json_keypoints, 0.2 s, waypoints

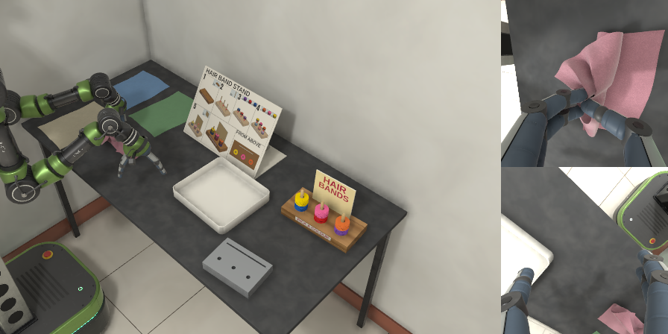R 420 -382 943, 0 0 -100, -71 71 0, 126, tips 0 -75 146, 12 75 147, -12 74 147. L 530 -50 862, -25 -1 -97, 97 0 -25, 0, tips 0 4 140, 12 -5 143, -12 -7 144. Base. Camera -278 -1570 2214, 53 50 -69, 69 -73 0
{"right": {"points": [420.1, -382.1, 1063.0, 472.0, -433.9, 943.2, 368.4, -330.9, 942.8], "thumb": [0.0, -75.4, 145.6], "index": [11.5, 74.6, 146.9], "middle": [-11.5, 74.2, 146.8]}, "left": {"points": [560.7, -49.6, 978.6, 540.1, -50.3, 860.0, 520.7, -50.2, 865.0], "thumb": [0.0, 4.3, 139.9], "index": [11.5, -5.3, 143.1], "middle": [-11.5, -6.7, 143.5]}, "base": [0.0, 0.0, 0.000]}

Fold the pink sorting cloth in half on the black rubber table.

{"right": {"points": [420.0, -381.9, 1063.1, 472.0, -433.8, 943.3, 368.5, -330.7, 942.8], "thumb": [0.0, -75.0, 145.6], "index": [11.5, 73.9, 147.0], "middle": [-11.5, 73.5, 146.9]}, "left": {"points": [512.3, -49.7, 996.4, 505.6, -50.0, 876.2, 485.8, -49.9, 879.0], "thumb": [0.0, -19.5, 124.0], "index": [11.5, 14.6, 131.7], "middle": [-11.5, 15.4, 131.4]}}
